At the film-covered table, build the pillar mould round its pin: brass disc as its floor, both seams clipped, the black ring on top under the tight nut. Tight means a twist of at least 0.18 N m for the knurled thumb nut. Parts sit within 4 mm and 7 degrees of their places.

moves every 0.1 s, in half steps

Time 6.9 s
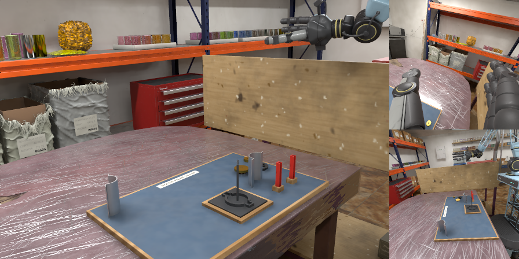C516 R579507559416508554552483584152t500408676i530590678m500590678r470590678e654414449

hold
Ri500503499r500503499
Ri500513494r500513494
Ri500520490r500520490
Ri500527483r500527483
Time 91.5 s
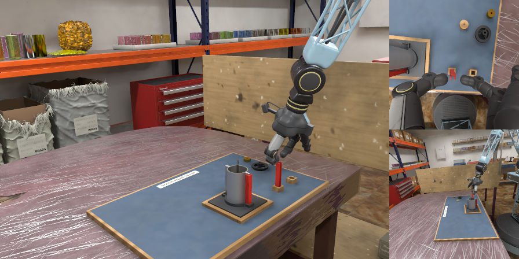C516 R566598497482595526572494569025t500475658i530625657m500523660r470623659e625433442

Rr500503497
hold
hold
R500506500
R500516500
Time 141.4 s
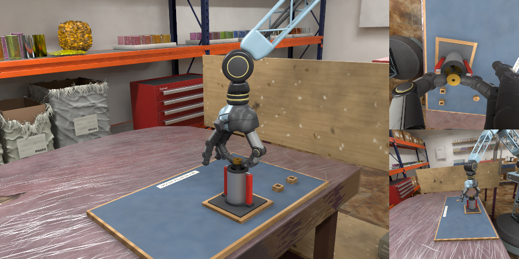C516 R531593476501600499434501575021t500475657i530595676m500520660r470595676e616447460

R501500497500598500500e486490461
R500500496500598500500
R501500497500598500500
R500500496500598500500
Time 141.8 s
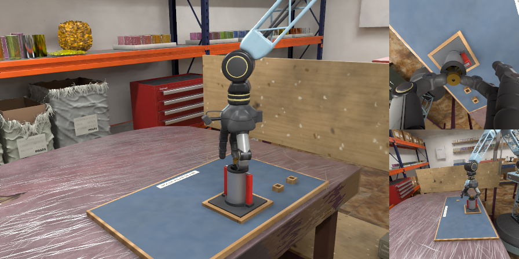C516 R532593475500600499501501600021t500475657i530595676m500520660r470595676e613445451

R498500496500598500500e485494459
R498500496502598499500
R498500496502598499500
R498500496500596500500t500504498m500493497
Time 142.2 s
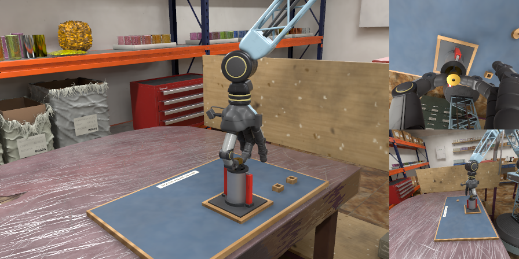C516 R532593475500600499568501573021t500475657i530595676m500520660r470595676e609444442

R497500499500596500500t500501499m500498499e484500461
R497500499500598500500t500499500m500500501
R497500499500598500500m500501500
R497500499500598500500t500499500
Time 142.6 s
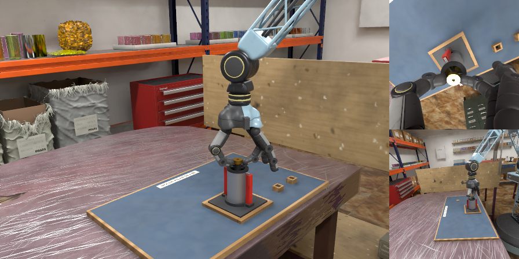C516 R531593474499600500600501508024t500474658i530595676m500521660r470595676e606444433

R499500498502566499500t500499500m500501499
R502500499502492499500t500496500m500503499
R503500503500430500500t500495500m500504499e516496537
R504500505500404500500t500497500i500504498r500504498
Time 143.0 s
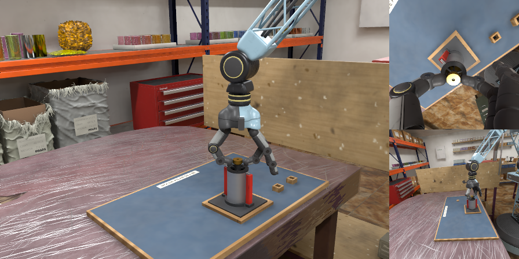C516 R531593474499600500600501504030t500471657i530595676m500524659r470595676e605444432

R501500502500398500500t500499500i500515492m500503500r500516491
R500500500500398500500t500501501i500517491r500517491
R502500504500398500500i500520487m500501501r500516490
R502498504500400500500t500501500i500516489r500515489e521502550
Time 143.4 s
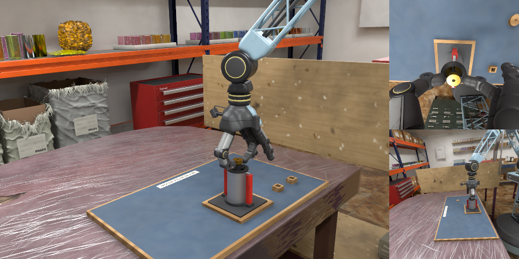C516 R532593475499600500569501572033t500470658i530612666m500527660r470612667e609444441

R501498502499400498500i500511492r500512491
R501498502499400498500i500506495r500508493
R499500503498400501500
R499500503498400501500r500502498
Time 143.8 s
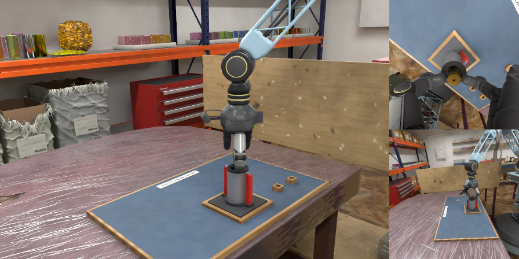C516 R532593475500600500500500600033t500471658i530622659m500527660r470623658e613445451

R499500503500400500500i500504497
R498500501500400500500e518512547
R498500501500400500500i500502498
R499500503498400501500i500501499
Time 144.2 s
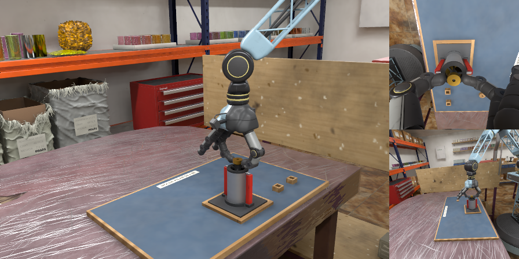C516 R531593476500600500431500573033t500471658i530625657m500527660r470625657e617447461

R497500499497400499500
R497500499499402498500
R498502501500404500500e514518544
R499500498500404500500
